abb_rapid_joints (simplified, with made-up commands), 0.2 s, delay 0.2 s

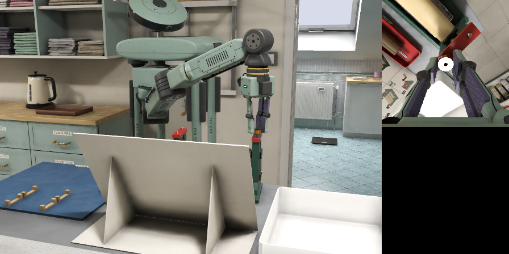R joints -28 113 -79 45 -80 113 -151, 606 497 1084, 0 0 -100, -75 66 0, 25. Torso joints 617. Base. Camera 1814 730 1358, -92 -33 -22, -34 94 -1
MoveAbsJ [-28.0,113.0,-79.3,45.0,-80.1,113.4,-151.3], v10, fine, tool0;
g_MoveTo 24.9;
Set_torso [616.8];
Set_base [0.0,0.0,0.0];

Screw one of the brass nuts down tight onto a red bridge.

MoveAbsJ [-27.3,112.5,-79.7,46.5,-79.5,112.6,-138.6], v30, fine, tool0;
g_MoveTo 22.1;
Set_base [0.0,-0.2,0.0];
